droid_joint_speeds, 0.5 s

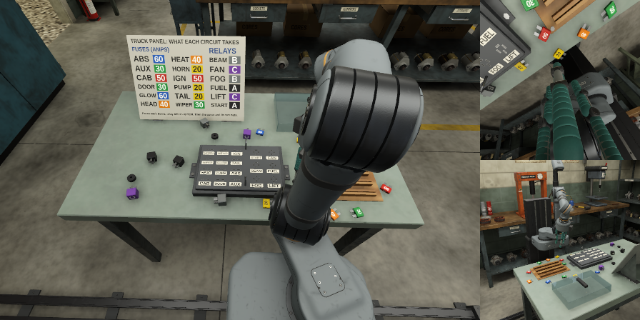R joints -21 37 -12 130 -33 95 -52, 305 2 128, -31 0 -95, 15 -99 -5, 46. Torso joints 622. Base. Head 2 54. Camera 13 171 646, 59 2 -81, 3 -100 0

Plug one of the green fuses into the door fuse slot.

[0.13, 1.04, 0.11, 0.03, 0.25, -0.74, 0.25, 0.64, 0.002, 0.000, 0.000, 0.000, 0.00, 0.00]
